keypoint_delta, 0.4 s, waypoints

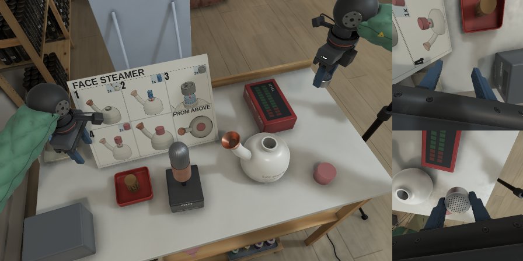R 341 569 573, 0 100 0, 76 0 64, 44. L -345 671 410, 1 100 0, -11 0 -99, 56. Base. Camera 824, -3 82 58, 100 3 0

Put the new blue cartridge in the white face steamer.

R500500500508500506493500493 L375519574480501505516500497 B500500500
